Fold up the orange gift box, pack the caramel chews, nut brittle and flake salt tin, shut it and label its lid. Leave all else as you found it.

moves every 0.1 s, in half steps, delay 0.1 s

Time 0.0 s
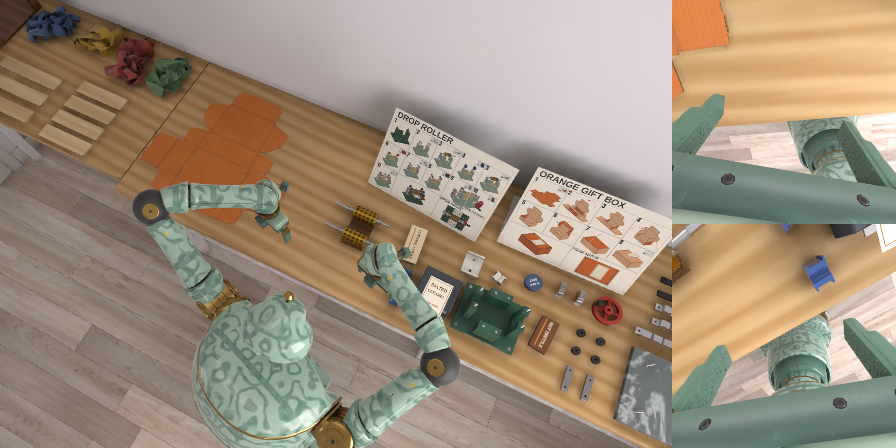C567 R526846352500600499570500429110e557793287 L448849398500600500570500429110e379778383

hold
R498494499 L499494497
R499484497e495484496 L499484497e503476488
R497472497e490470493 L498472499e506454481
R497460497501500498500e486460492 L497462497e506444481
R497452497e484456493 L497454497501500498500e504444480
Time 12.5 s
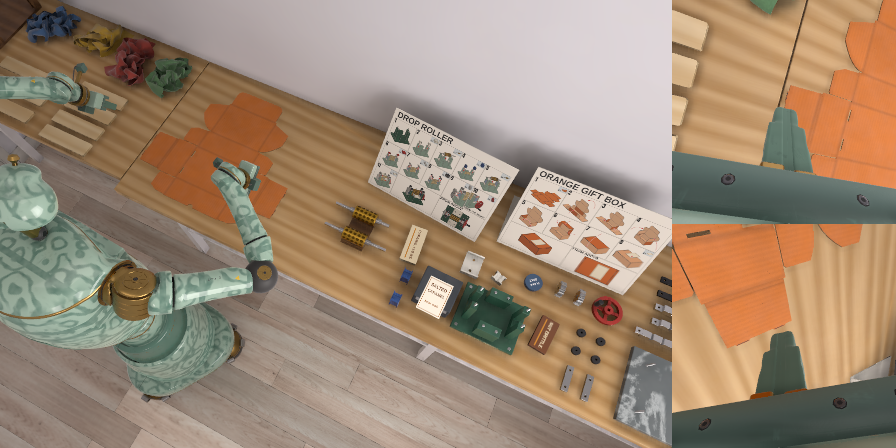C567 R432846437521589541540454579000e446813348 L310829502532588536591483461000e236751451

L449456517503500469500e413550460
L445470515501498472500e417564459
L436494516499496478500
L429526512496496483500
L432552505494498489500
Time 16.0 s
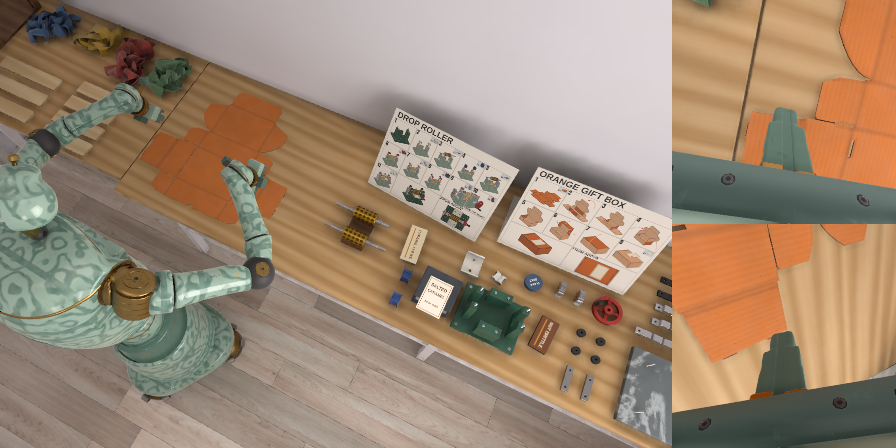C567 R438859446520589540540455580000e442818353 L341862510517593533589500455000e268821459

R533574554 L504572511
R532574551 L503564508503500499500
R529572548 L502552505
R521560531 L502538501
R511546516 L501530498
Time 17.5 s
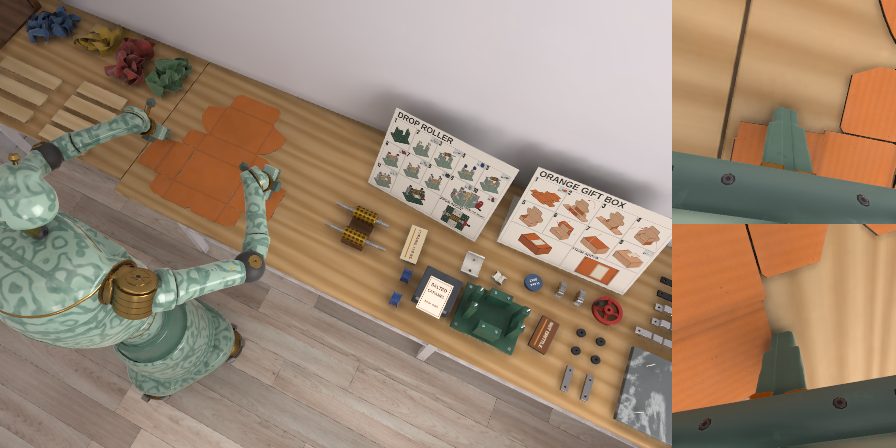C567 R442881450521589541540454579000e435827356 L337880503518592535589500455000e262830453

R465506435 L467504435
R467506435 L467504435
R466506433 L465504435497500501500e452498490
R466506433497500501500 L465504435
R465506435 L467504435
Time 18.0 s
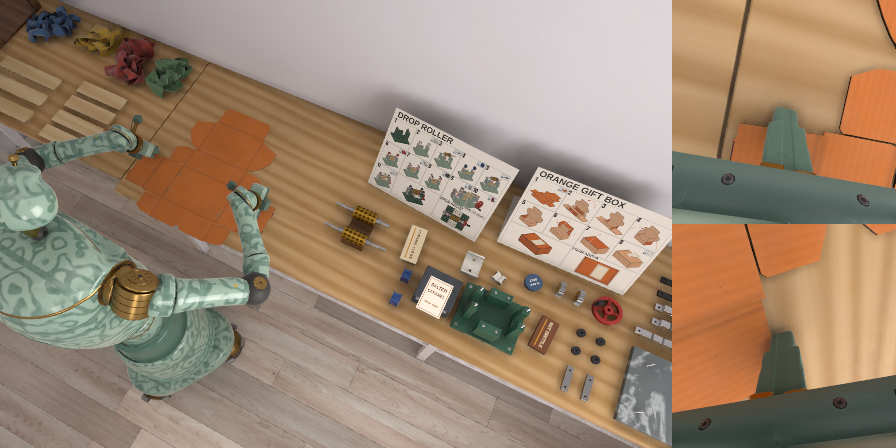C567 R433881433521588542540453579000e440828340 L328880486518592535589500455000e249831449

R471506441 L471504441
R475506452 L475504452
R484506471 L484504471
hold
R496506494
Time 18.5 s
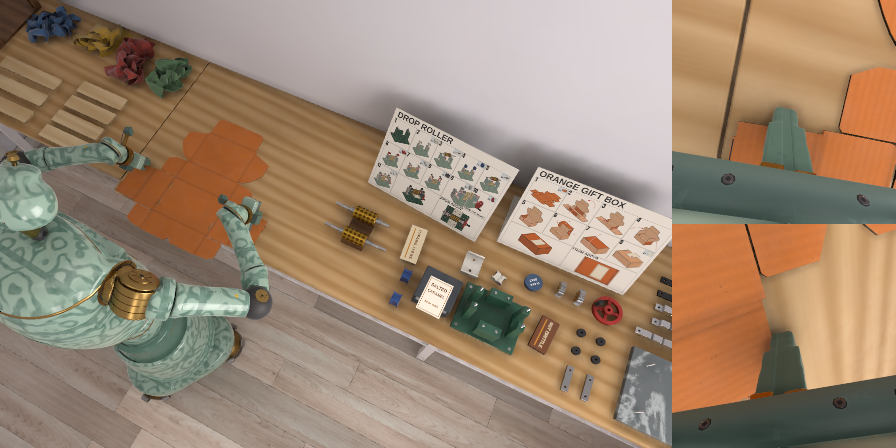C567 R429881424521589542540454579000e441828333 L324881477518592535589500455000e243831447

hold
R496502494 L497500497498500499500
R494486489507496499500 L499482497496502494500
R491468485517490496500 L500462500493504486510
R482456477526486496500 L504452506491506481509
R471460467530484496500 L506452511489506475514
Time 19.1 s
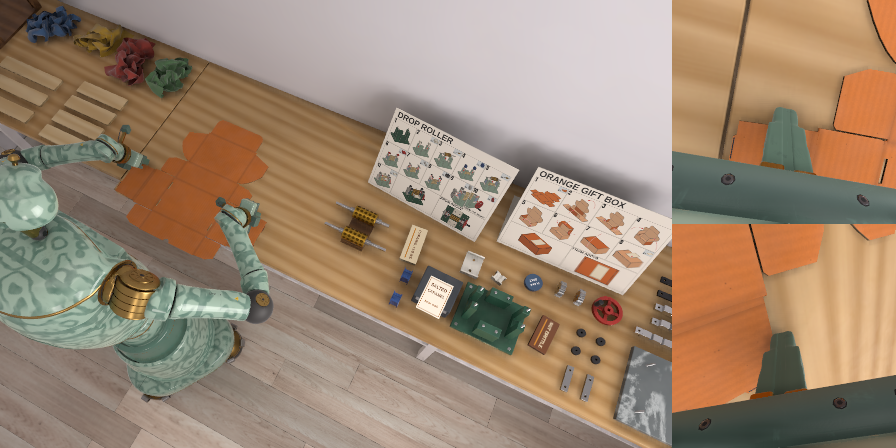C567 R428878423520586547537448577000e442826329 L324877477523592532588494454003e240829447

R459470458533484495500 L510456513490508474500
R450480450533484495500 L511462516490508474510
R444486445533484495500 L510466517490508474500
R440490443533484495510 L512470518490508474511
R436490441534484493507 L513474519490508474500
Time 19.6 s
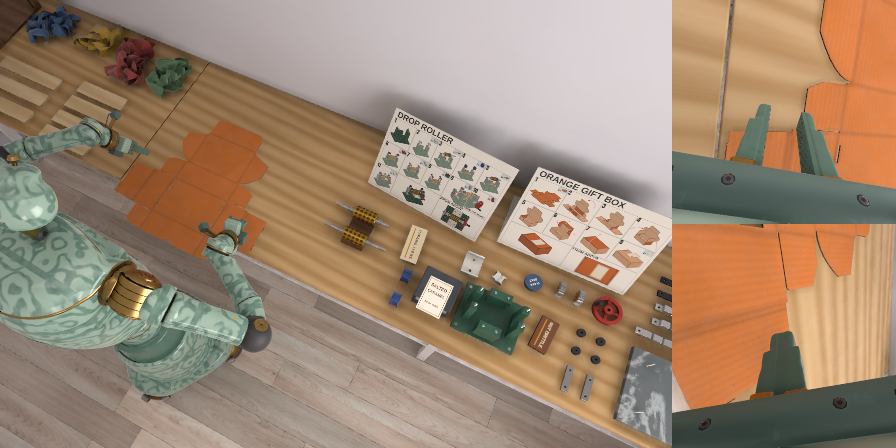C567 R415871409514565575523424561000e441819305 L327865481548585519579467449038e232823447

R434492442534482493500 L513476519490508474511
R429494443533482495506e481490450 L513478519490508474500
R427496442533484495513e477498457 L515478522490508474511
R425498441533484495500 L515480522490508474500
R421500441533482495511 L515480520490508474511
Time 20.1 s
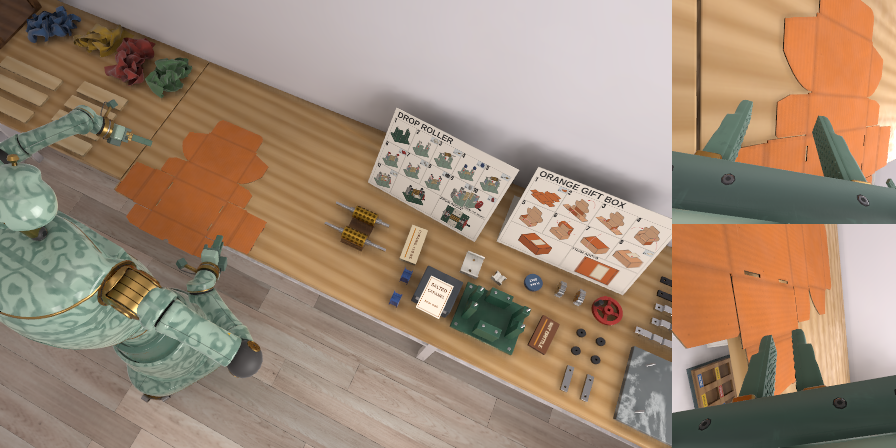C567 R397869393505538592510408538017e435818291 L331858487569572507564444448060e231823446

R417508446533482495500 L515480520490508474500
R414520451533484495517 L515480522491508472512
R412536466530486496500 L513480519491506472500
R418548483528486497513 L513478519490506474507
R438554506523486497500 L512482516492506479500
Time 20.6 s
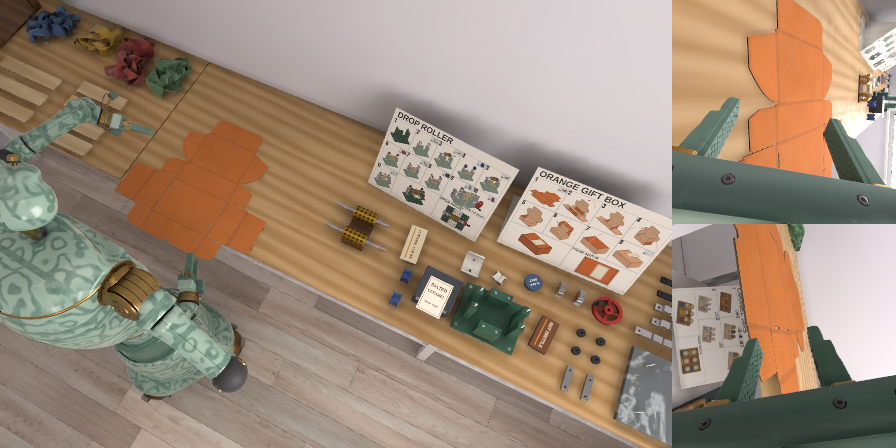C567 R374874381492510599502401511057e422831286 L335853493585552495543425451090e236828446

R463552521517490496500 L511488514494506484500
R484532517510494498500 L508492508495504491500
R495510507 L501496503
R500502500
hold
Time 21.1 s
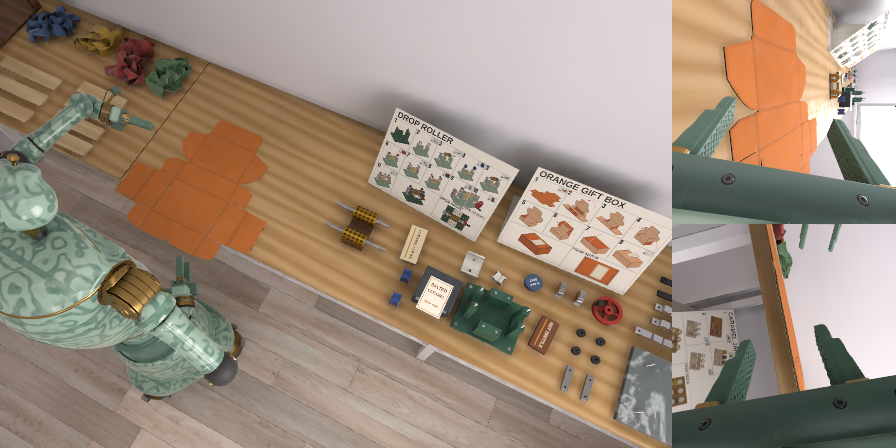C567 R367883384486499599500400499058e418839291 L337850495590543490533419453090e240830446

R501500503498500499497
R497500521
R495500541500500500497
R492500558
R492498564
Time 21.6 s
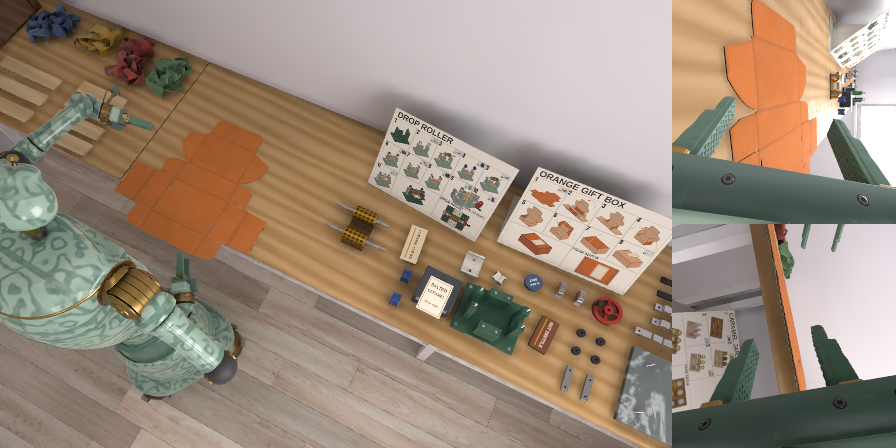C567 R366883390486500599500400500052e416843295 L336850495590543490534419453090e240830446

R493498560
R494498550
R495498526
R499500508500500500497
hold
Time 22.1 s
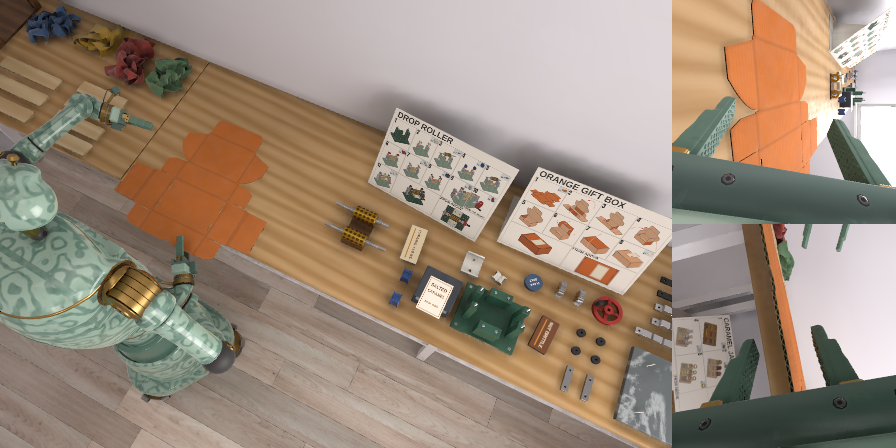C567 R364883402486500599500400500052e413848300 L336850495590543490534419453090e240830446

R501500498500500500460
R501500498500500500460
R501500498500500500481
hold
L500500500501500498500
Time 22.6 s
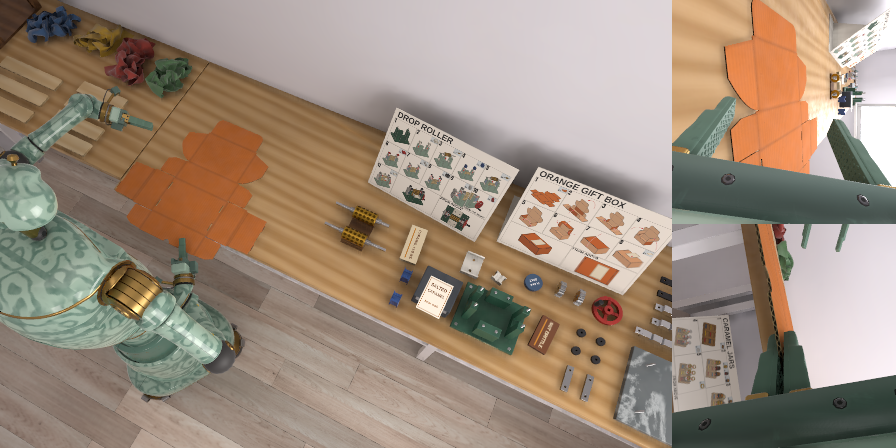C567 R364882402486499599500400499003e413848300 L336850495590543490534419453090e240830446

R500506500505500498500 L504500502499502493500
R502508501514500493500 L505500502497502488500
R501510503520500489500 L508500506494504484500
R501510503523502486500 L508500506491506481500
R501510503526502485500 L510498507490506478500
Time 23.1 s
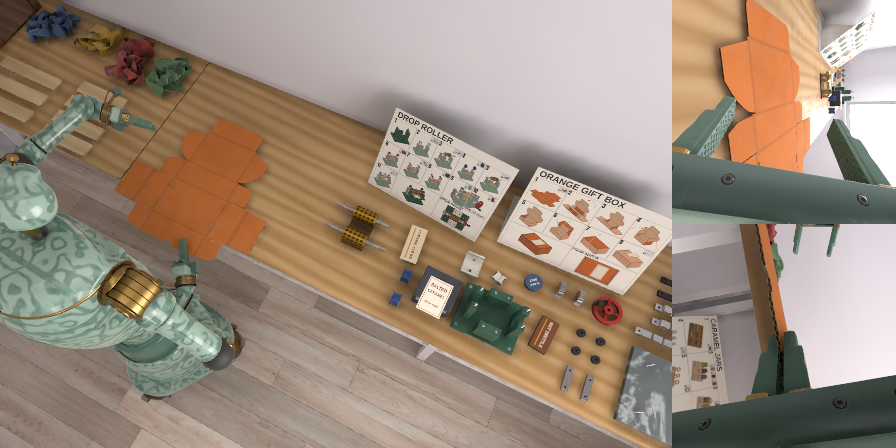C567 R365884403485487598493401486003e411851304 L338850496593533486524414455090e244833446

R501510503528500486500 L511500505491508476500
R501508503528500486500 L510498507491508476500
R501508503528500486500 L510500507492506479500e544518500
R499506502523500486500 L509500504493504482500e542516499
R499504502520500489500 L507500503495504487500e535510500
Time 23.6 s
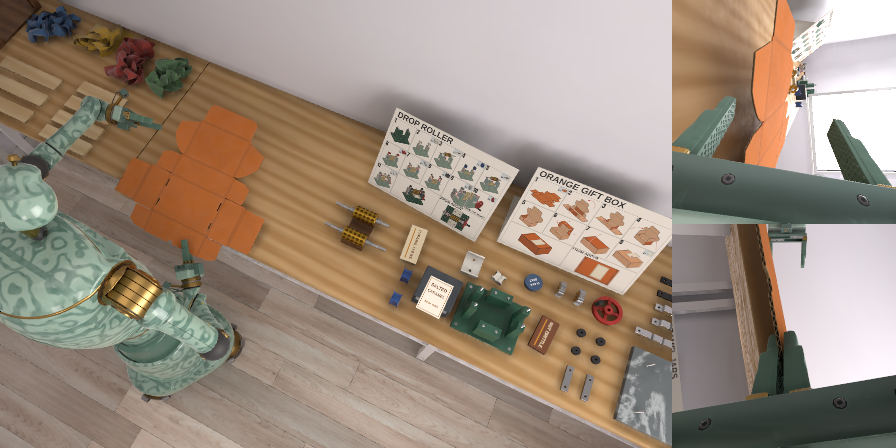C567 R365887403483465592481410462003e406856312 L340850498597511478502408461090e255838446

R500502500 L504498502497502492500
R500500500503500497500
hold
hold
L523502493499500502494
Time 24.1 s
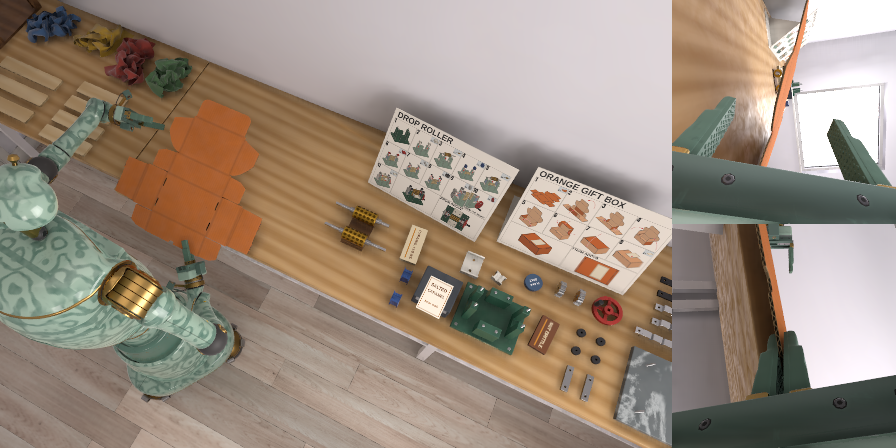C567 R365887404481460589477413456003e405857314 L341850499597506477497407463090e258838446

L547504488500500500488e536514494
L559502485e545516491
L562502483500500500495
L555502485
L545502487502500501497
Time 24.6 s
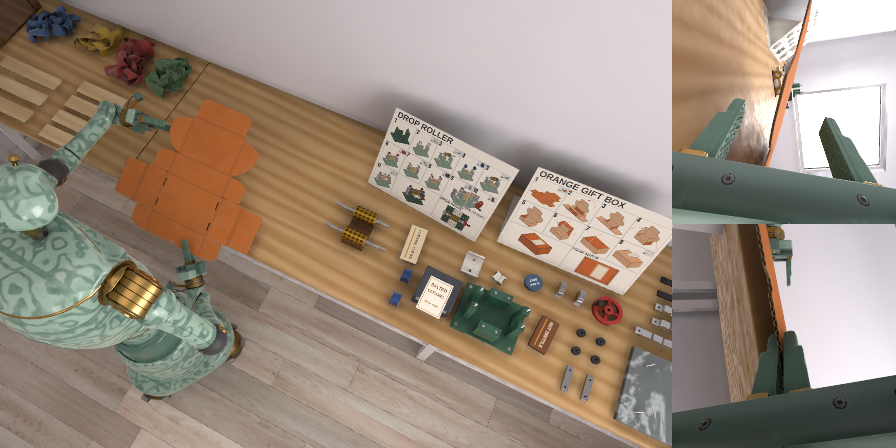C567 R365887404481460590477413456003e405857314 L354851495597506476496407464073e268841445

L534502491
L527500492
L515500496
hold
hold
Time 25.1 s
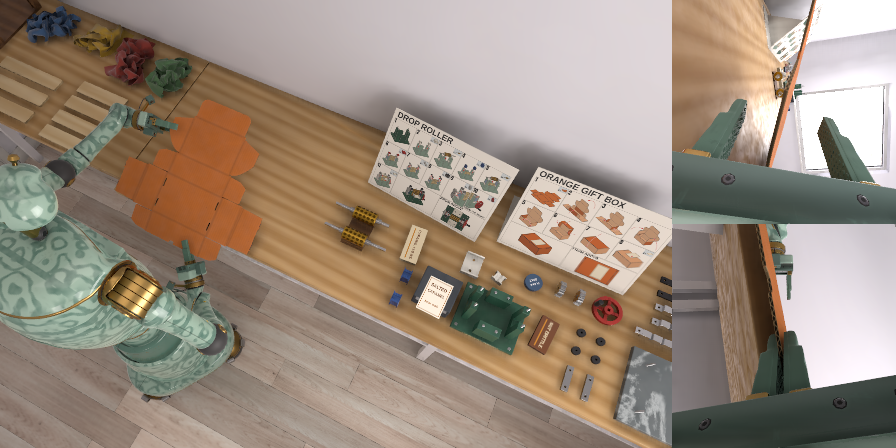C567 R365887404481460590477413456003e405857314 L362852494597506476497407463070e272841444

L498500499500500500460
L498500499500500500460
L500498500500500500460
L500498500500500500463
hold
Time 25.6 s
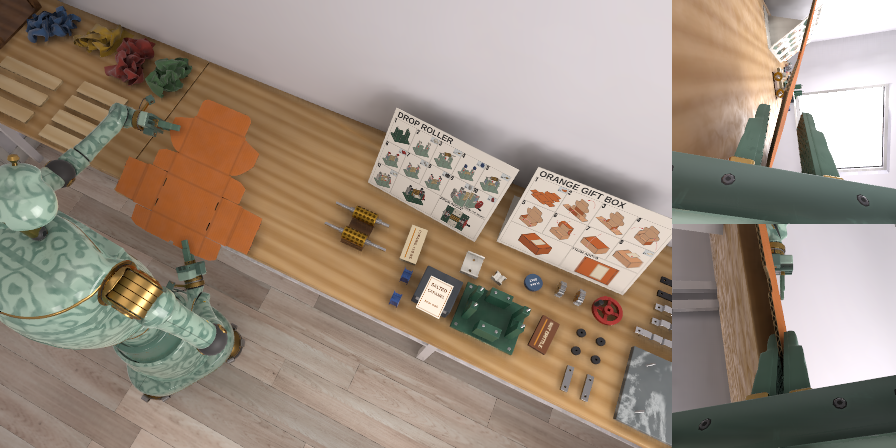C567 R365887404481460589477413456003e404857314 L362851494597506476497407463003e272841445

hold
R498498499500500500500
R499496497494500504500 L499498497507500494500
R499494497483500508500 L497496497516500488500
R499492497475500513500 L497492492522502484500
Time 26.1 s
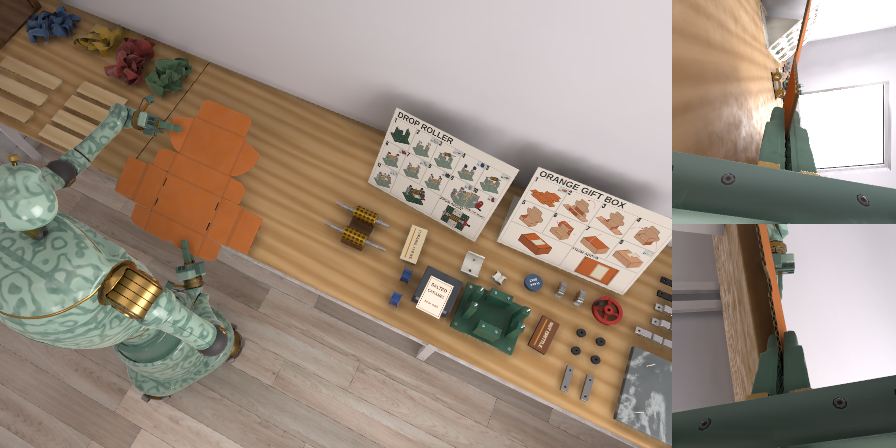C567 R365887403482465592480410462003e406856311 L361851494597503476493410458002e272842444

R500488496471500516500 L496488489528502482500
R499486497470502518500 L494486484531502479500
R499486497469502517500 L493486482533504480500
R500486500469502517500 L490490478530504481500
R502488501469502517500 L488494473530504481500
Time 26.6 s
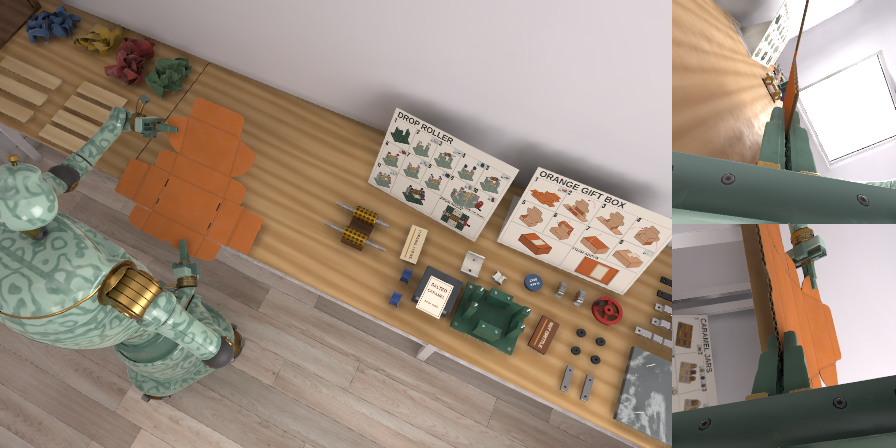C567 R364884402485491598495401491003e412849302 L359848490596493474477428435002e273845440

R501488503470502518500 L488500468533504480500
R503488503474502515500 L487502466533506480500
R502492505480502511500 L484498462530506481500
R502496505485502509500 L483494460530506482500
L481488459532508481500
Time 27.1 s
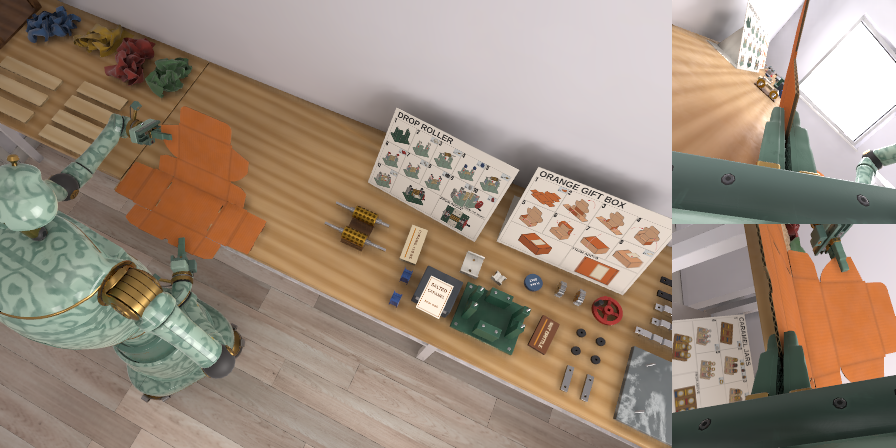C567 R364881402485511598506401513003e414846296 L355847482593485468464456418002e272849435

R501502503 L481482459532508481500
L480484456532508481500
L479486454532508481500
L479490454531508483500
L479492454531508483500
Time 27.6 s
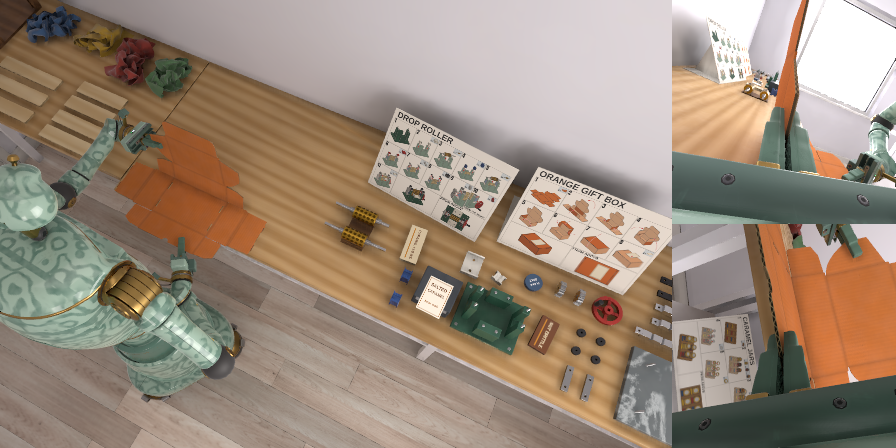C567 R364881402485512598507401513003e414846296 L350842471588481458455489411002e269853429

L479496454533508484500
L479500454533510484500
L479502454532510486500
L478506455532508486500
L478510455532508486500
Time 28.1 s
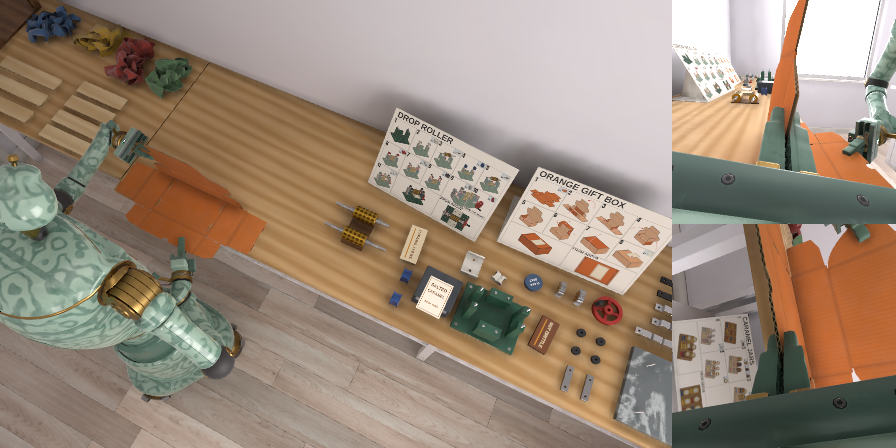C567 R364881402485512598507401513003e414846296 L344842458583482447451524416002e265856423

L479512458532508488500
L481514459531506490500
L480516461531506490500
L482518461530506491500
L483520464528506491500
